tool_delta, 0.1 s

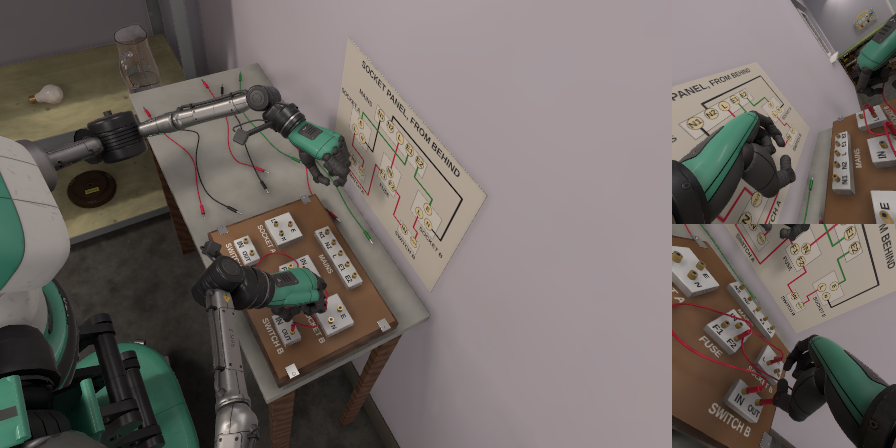R 26 802 367, 30 94 -16, 81 -16 57, 5, tips 17 32 106, 18 62 108, 6 43 74, -10 40 65, -22 39 59. L 72 737 609, 46 82 -33, -66 57 49, 5, tips 18 -32 106, 18 -62 108, 6 -43 74, -10 -40 66, -21 -39 60. Base. Camera 900, 8 82 57, 99 -10 0

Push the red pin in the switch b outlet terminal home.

R496507505497517503501t500500500i500500500m500500500r500501501l500500501 L500500500500500500501t500500500i499500500m500500500r500500500l500500500 B500500500
